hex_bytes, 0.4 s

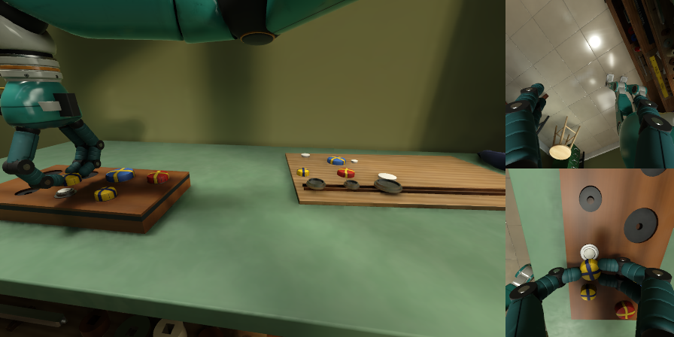R -294 137 303, 0 100 0, 6 0 100, 20, tips 0 -19 130, 12 18 131, -12 18 131. L -436 -113 -234, 0 100 -1, 68 1 73, 126, tips 0 75 145, 12 -74 147, -12 -74 147. Base. Head -40 21. Camera 199, 0 36 93, 100 0 0

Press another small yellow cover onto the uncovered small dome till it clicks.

8987FA8A4800800800F4C800800800800800800800800800800800800800800800000800800800800800800800800800800800800800800
